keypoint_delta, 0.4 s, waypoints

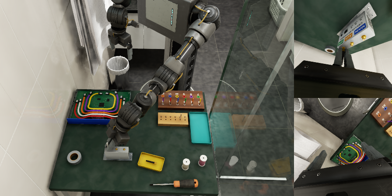R -133 842 987, 0 100 0, 75 0 -66, 110. L -170 988 539, -49 84 -24, 44 0 -90, 8. Camera 1077, 0 77 63, 100 0 0

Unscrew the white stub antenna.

R500500501500500499500500499 L481501523540499468533498441
